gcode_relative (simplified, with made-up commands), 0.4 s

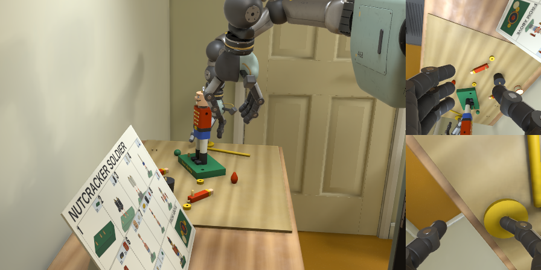R 486 -441 28, 2 1 -100, 64 76 1, 65, tips 0 -42 145, 23 102 129, 0 40 146, -23 102 129. L 516 179 302, 3 -24 -97, 100 9 1, 45, tips 0 33 145, 23 -30 146, 0 -30 146, -23 -30 146. Base. Camera 668 1180 590, -8 -94 -32, -100 8 2

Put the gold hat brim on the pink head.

T1 G91 G1 X-46.1 Y0.6 Z0.0 A0.0 B-0.1 C18.3 S63.4
T2 G91 G1 X0.0 Y0.0 Z0.0 A0.0 B0.0 C0.0 S45.0
